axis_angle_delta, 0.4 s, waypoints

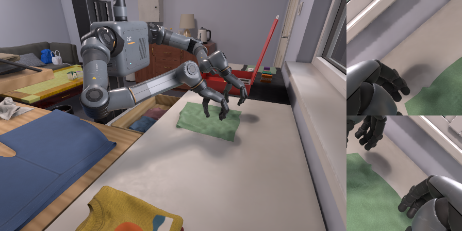R 573 -143 823, 7 3 -100, 98 20 8, 37, tips 17 20 124, 26 74 125, 6 74 125, -15 74 121. L 634 39 821, 1 -1 -100, -100 9 -1, 42, tips 17 -18 124, 26 -76 125, 6 -76 125, -15 -76 121. Base. Camera 673 -876 1199, -33 82 -47, 93 37 0

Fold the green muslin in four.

right position: 5.6 -4.8 -2.1; rotation: -0.08 0.35 -0.93 13.7; gripper: 4.1; thumb: 0.0 -0.2 0.0; index: 0.0 0.1 0.0; middle: 0.0 0.2 0.0; ring: 0.0 0.2 0.0
left position: 0.1 -0.9 -1.7; rotation: -0.01 0.01 1.00 2.9; gripper: 4.2; thumb: 0.0 0.0 0.0; index: 0.0 0.0 0.0; middle: 0.0 0.0 0.0; ring: 0.0 0.0 0.0
base: 0.0 0.0 0.0
